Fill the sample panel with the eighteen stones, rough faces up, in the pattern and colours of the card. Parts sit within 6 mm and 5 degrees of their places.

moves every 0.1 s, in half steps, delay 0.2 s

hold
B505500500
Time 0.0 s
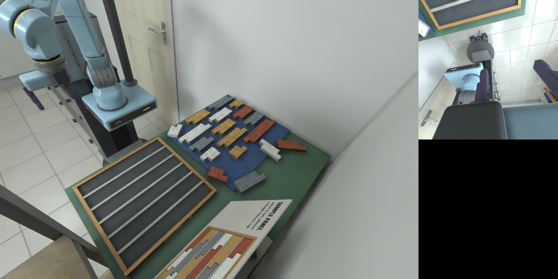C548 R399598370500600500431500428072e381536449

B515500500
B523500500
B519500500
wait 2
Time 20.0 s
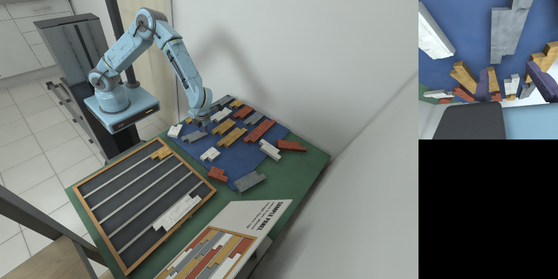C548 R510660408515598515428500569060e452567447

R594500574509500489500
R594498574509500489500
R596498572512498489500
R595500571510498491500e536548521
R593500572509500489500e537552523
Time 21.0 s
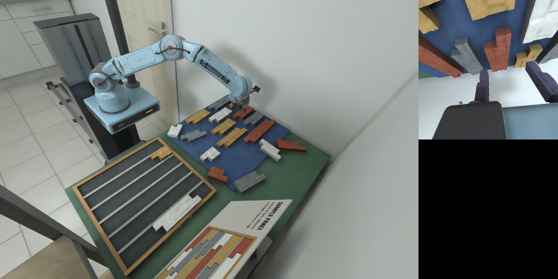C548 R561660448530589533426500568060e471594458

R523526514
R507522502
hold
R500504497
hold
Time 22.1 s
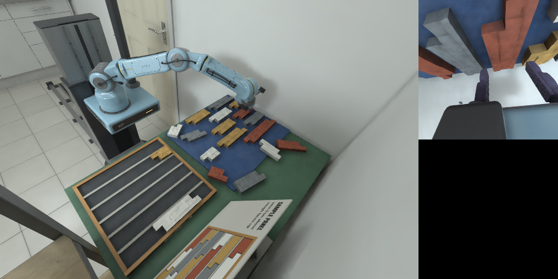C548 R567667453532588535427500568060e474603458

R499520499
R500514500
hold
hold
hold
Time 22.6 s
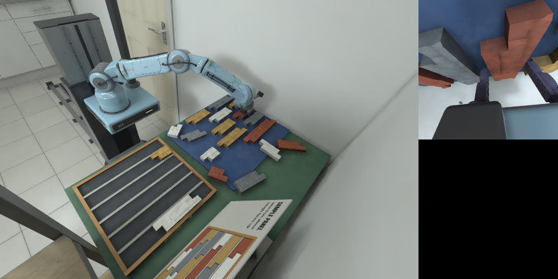C548 R566672453532588534427500568060e475605458

hold
hold
R500500500500500500483
hold
hold
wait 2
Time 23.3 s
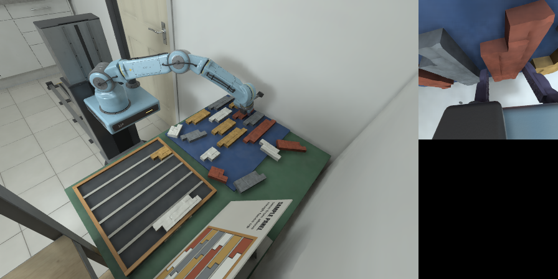C548 R567672453532588534427500568050e475605458

hold
R500492500500500500490
R500476500
R493454495
R481434488
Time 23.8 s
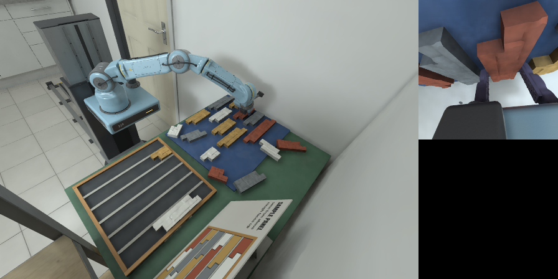C548 R567670453532588534427500568049e474604458

R457436474
R434462460
R417482448
R408494441
R399498438
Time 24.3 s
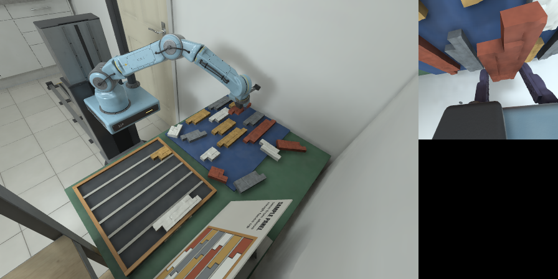C548 R553658444533588534427501569049e466584456

R398500436
R399500438
R399500438501502501500e455454471
R399500438
R398500436
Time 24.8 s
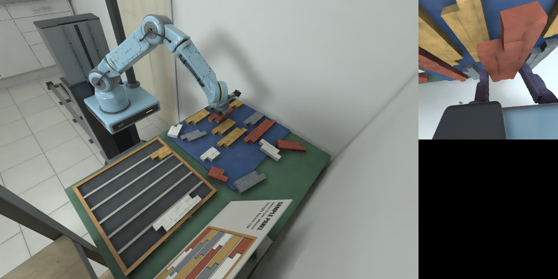C548 R526658427533588534428501569049e453568448

R400500435
R400500435
R398502436
R398502436
R400500435
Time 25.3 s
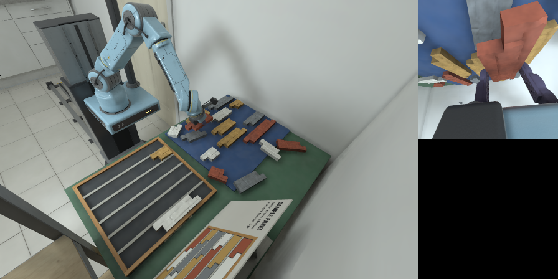C548 R499658410533588534428500569049e440559437

R400500435
R398500436500502503500
R398500436
R398500436
R398502436500500500500
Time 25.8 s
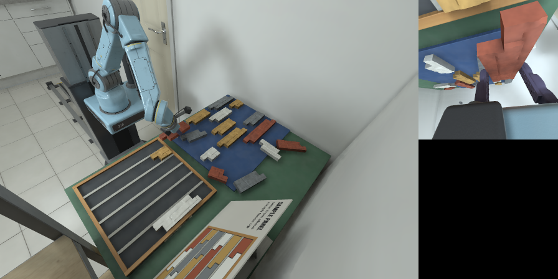C548 R472658393533588534428500570049e428555427

R405504441
R423512451
R446522465
R470528482
R489524494
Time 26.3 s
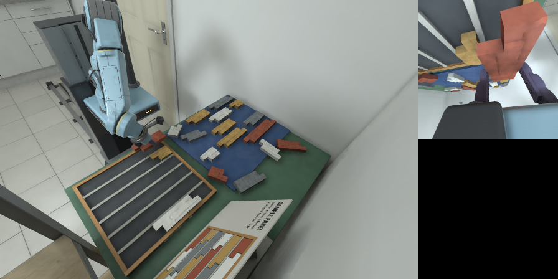C548 R450661378533588534428500570049e420556416

R499514499
R500506500
R500500500
hold
hold
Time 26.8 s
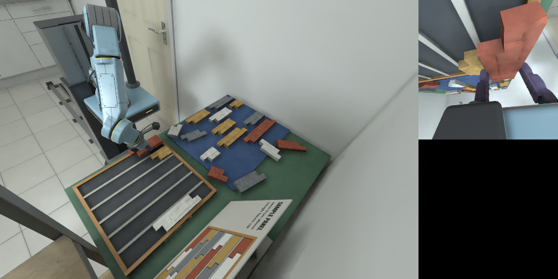C548 R448664377533588533428500570049e420558413

R500504500500502500500
R501510499
R501518499
R500524500
R500524503e515514492
R503518503
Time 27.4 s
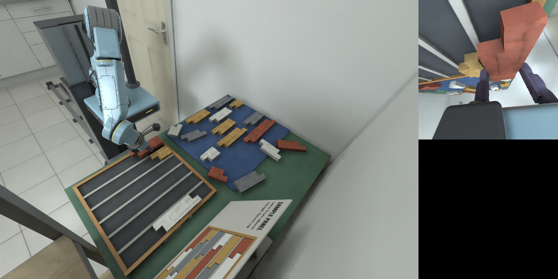C548 R448667377533588533429500570049e421560412

R503510503
R500506500
hold
hold
R500502500500500500515
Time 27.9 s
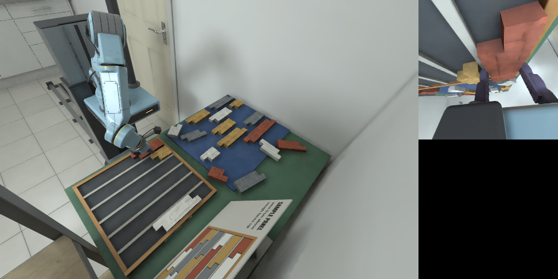C548 R449671378533588533429500570049e423562411

R500502500500500500511
hold
hold
R500492500
R500476500
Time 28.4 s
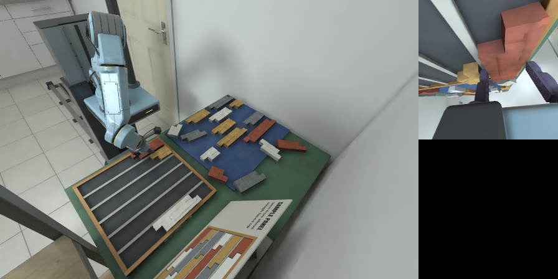C548 R449671378533588533429500570060e423562411

R514460506497502503500
R537452517493506507500
R567462531488508514500
R589482541484512521500
R600498547481514523500
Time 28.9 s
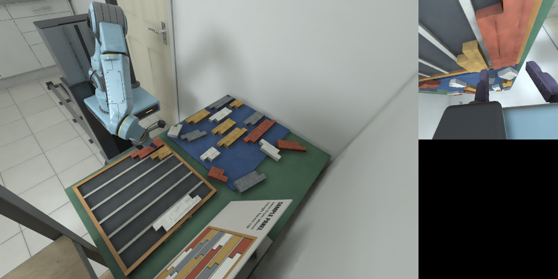C548 R456662381529591528432500573060e425556421

R601502548479516525500
R600502547479516525500
R603502547480516526500
R597504547483514523500
R579510539486510518500
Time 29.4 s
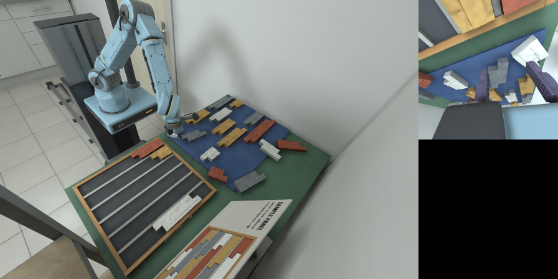C548 R484662394509599507443499582060e445561445

R554516526491508511500
R530522516
R513520505499500501500
R503512500
R501504501
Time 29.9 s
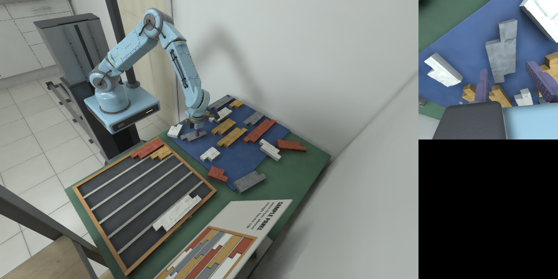C548 R496666401500600500448500585060e455569454

hold
hold
R500512500
R499524501
R499530501
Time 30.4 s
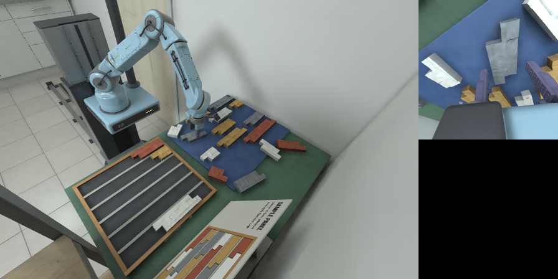C548 R497667401500600500447500585060e455570454

R500526500
R499518499
R499512499
hold
hold
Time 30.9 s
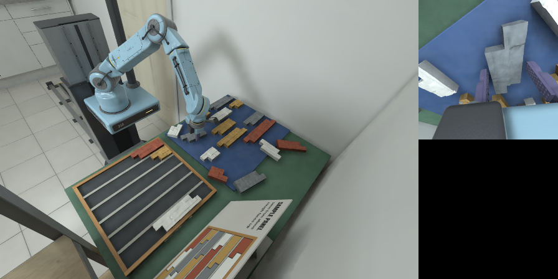C548 R496673401500600500447500585060e457573453

hold
R501500501500498500483
hold
hold
hold
hold
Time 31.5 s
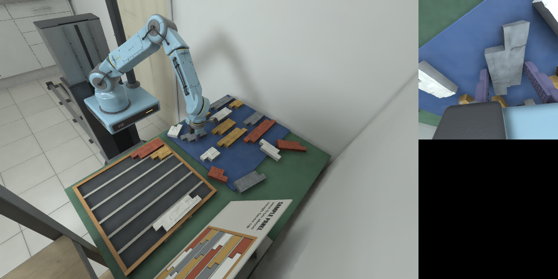C548 R496673401500600500447500585050e458573453

hold
R500490500
R500474500501500499490
R498454491
R491434476500498500500
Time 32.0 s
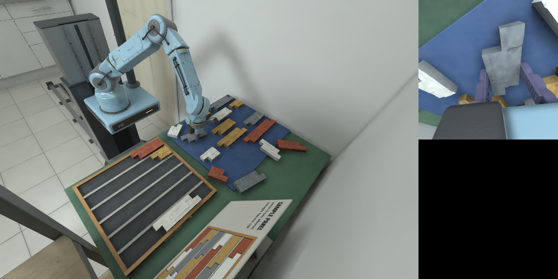C548 R497672401500600500447500585049e456571453

R484438447500496500500
R475462414500494500500
R469486390501492501500
R468496385501490501500
R468498383500490500500
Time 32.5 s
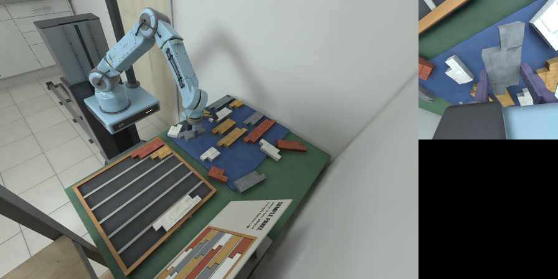C548 R492659387500600500444500583049e452569443

R467500381499490499500
R467500381499490499500
R466500382500490500500
R467500384500492500500
R467500384500492500500
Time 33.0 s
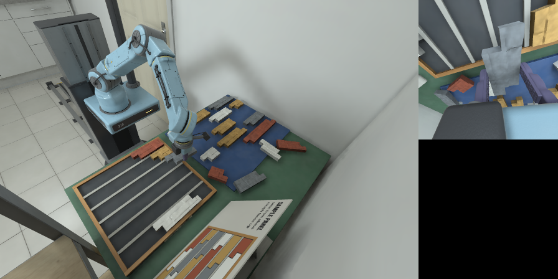C548 R484659355500600501436500577049e449578419

R468500388499492499500
R469502392497492500500
R473504403499492501500
R477514418500494500500
R483524437
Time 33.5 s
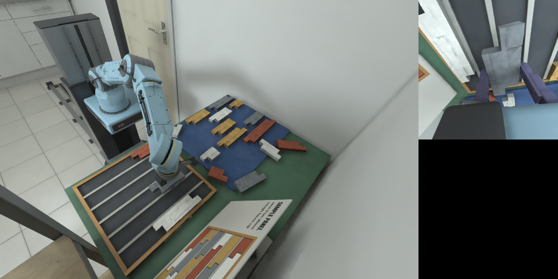C548 R476659325500600500430499571049e441596395

R492528467499498499500
R498526489
R501512499
hold
R500500500
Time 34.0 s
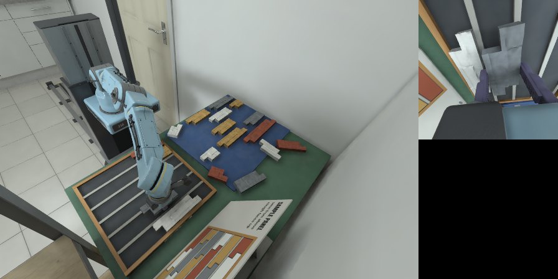C548 R473665314500600500428500569049e437607386

hold
R500500500
hold
R499500501501500499500
R497500500506502495500
R496502498509502492500
R496514498
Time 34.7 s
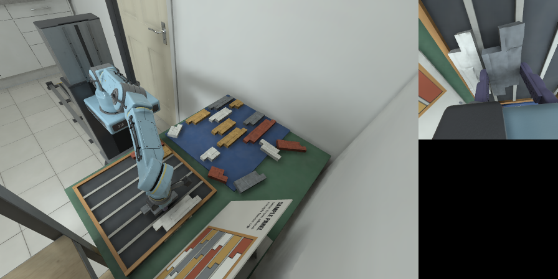C548 R472665314502600502429500570049e436608386

R501522501
R501528501
R500526500
R500518500501500499500
R500512500
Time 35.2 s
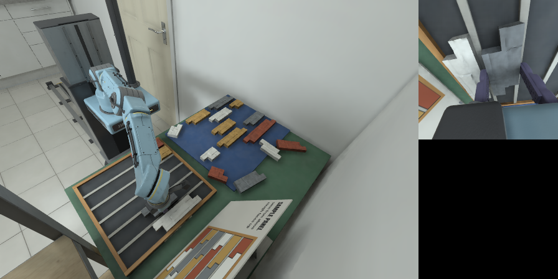C548 R472671313504600505429500570049e435610384

R500512500
R500512500
hold
hold
R499508499501500499515
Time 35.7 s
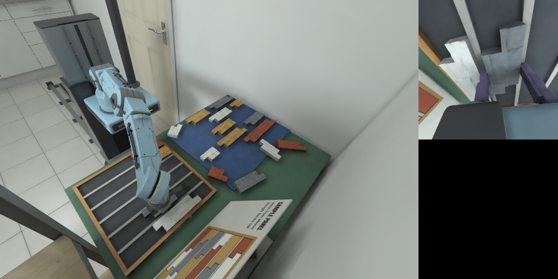C548 R472672313504600504429500570049e436611384

R499508499501500499511
R500506500
hold
R500504500
R500494500
R500476500
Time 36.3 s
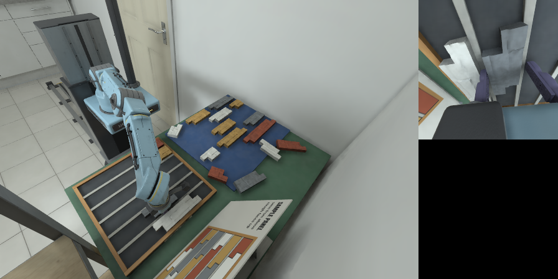C548 R472672313504600505429500570060e435611384

R508452512500488500500
R520438528501474501500
R541450554503456506500
R560474578503442506500
R571490592501434507500
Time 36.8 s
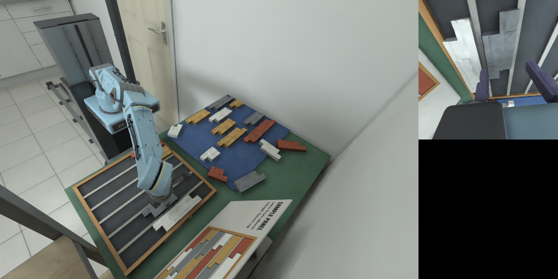C548 R476661319502600506417498556060e438604388

R571496595502430509500
R571500592501428510500
R574502592498422510500e551482567
R574500592497420508500
R572500591497418508500
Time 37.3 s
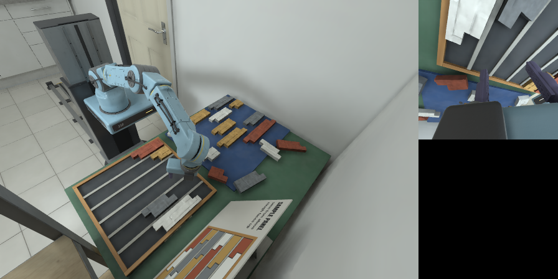C548 R496660345490599504401491491060e451595406

R571498589495418510500
R571498587494418508500
R573500588493416507500
R571500587491416505500
R573498585491416502500
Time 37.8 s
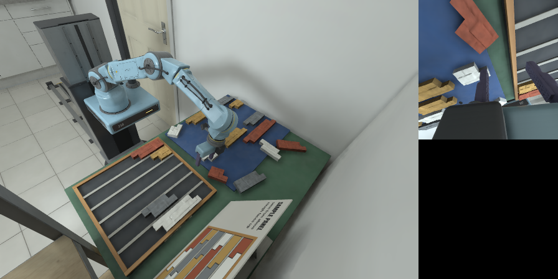C548 R515660369485598489436482425060e460591423

R574500584491416502500
R574500584490418501500
R577500590490418498500
R578498591492416497500
R578500591492418497500
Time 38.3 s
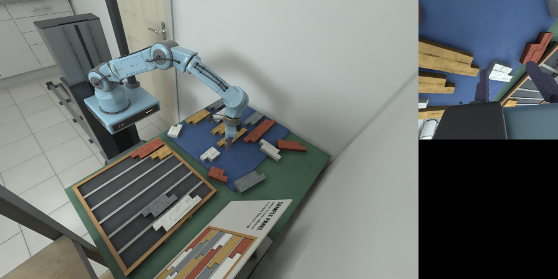C548 R535660393500596473509473404060e464587438

R579500593492418494500
R579500596493420493500
R579500596496422493500
R581500597496426493500
R578500594498432491500
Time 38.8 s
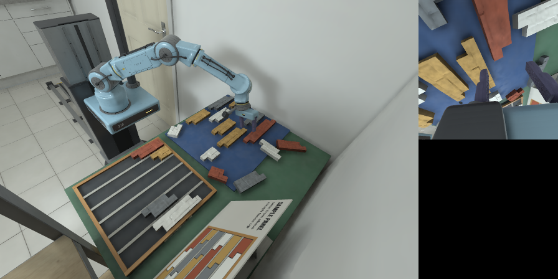C548 R556660419525594476571466439060e466589445

R578502594499434493500
R568510584500444494500
R552522563500458494500
R531528537502474496500
R515530516
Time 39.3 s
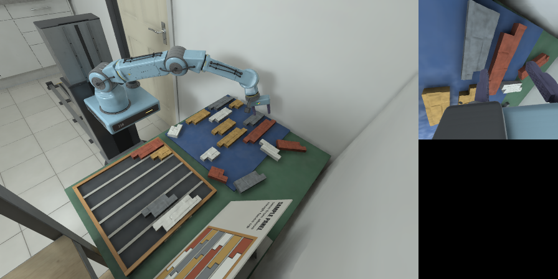C548 R574662442539592493591460486060e474604450

R504522504501498499500
R501510499
hold
hold
hold
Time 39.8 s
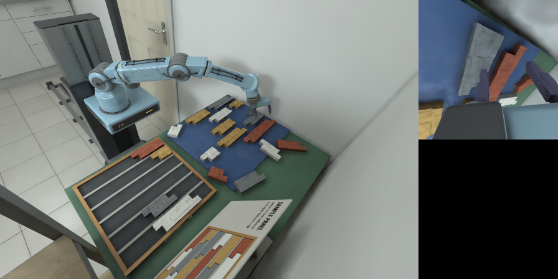C548 R576666444541591495591459490060e475608450

hold
R499514501
R500526503
R501528501
R499520501
R484514506
R467514514501500501500
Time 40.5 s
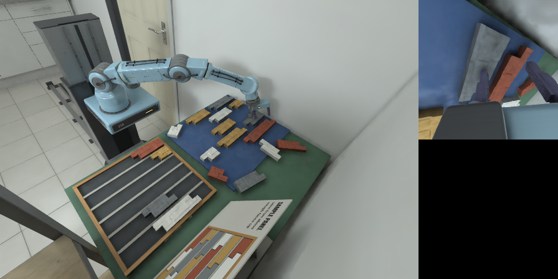C548 R576670444541591495591459490060e475609450

R451514520
R441514524
R445514523
R458512517
R478500509
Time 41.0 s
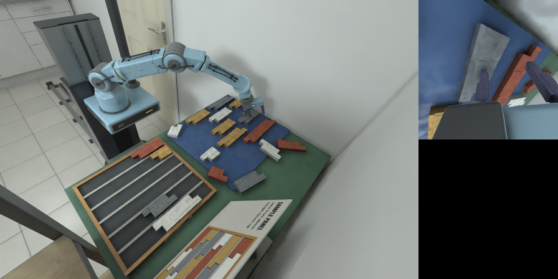C548 R566670449542591496590458490060e469591449

R490486504501502504500
R496472501502510509500
R494468503502520514500
R490478507505536523500
R484490509510550532500
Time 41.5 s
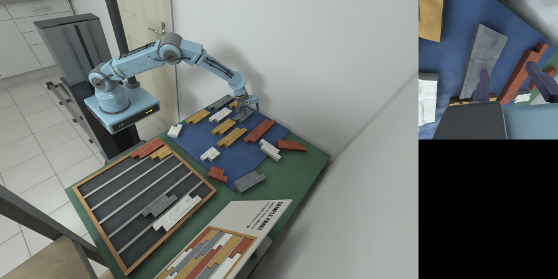C548 R562666450537593495591463485060e467588452

R480494513515558535500
R479500516517556533500
R482504516516546526500
R484508515513536520500
R490510509508520512500
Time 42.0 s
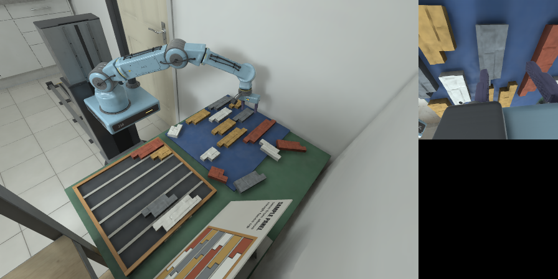C548 R557664453507600496581492442060e473601458

R495512507
R499510501
hold
hold
hold
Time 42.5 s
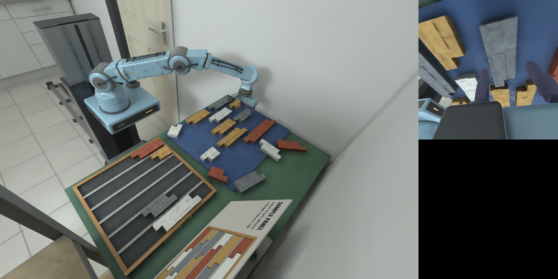C548 R555666455500600500573500432060e474604458

R499512501
R499524501499498499500
R499528501
R500524500
R499520499
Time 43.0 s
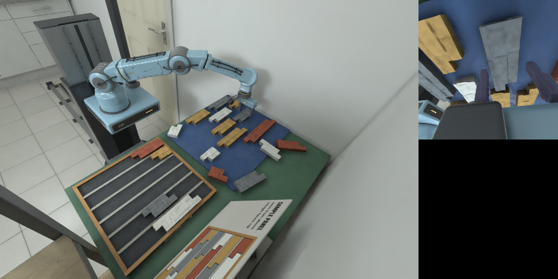C548 R555670455500600500574499432060e475604458

R500514500
hold
R500502500
hold
hold
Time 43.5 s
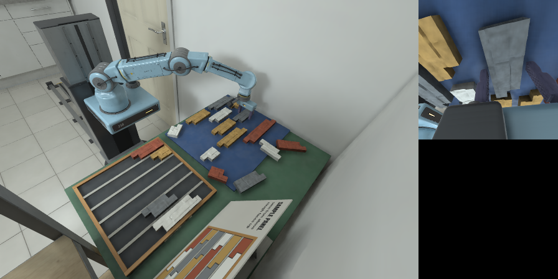C548 R555673455500600499574499432060e475605458

R500500500500500500483
hold
hold
hold
hold
hold
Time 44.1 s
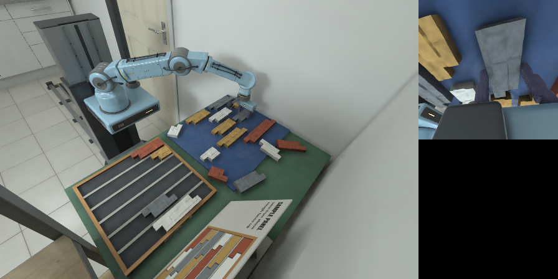C548 R555673455500600499574499432050e475605458

R500498500
R500484500500500500490
R499464499
R489442488
R476430476
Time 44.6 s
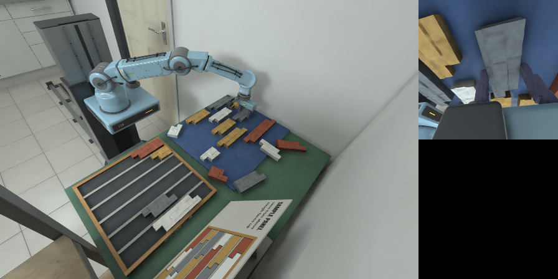C548 R555670455500600500574499432049e474603458

R455446457
R439472442
R427488429501502501500
R419494420
R414498418
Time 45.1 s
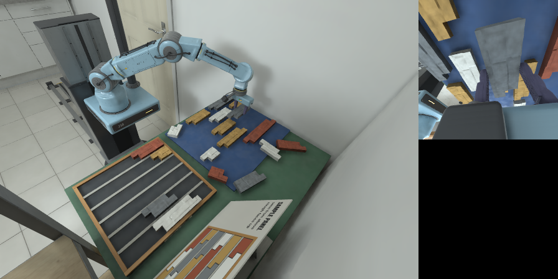C548 R542659442500600500573500432049e464583450

R413498417
R412498415e446448462
R412500415500502500500
R413500417
R413498414
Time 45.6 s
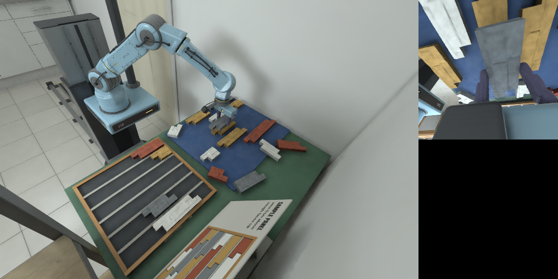C548 R518659420500600500573500431049e449568438

R412498415
R413500417
R412500415
R413500417500502500500
R412498415
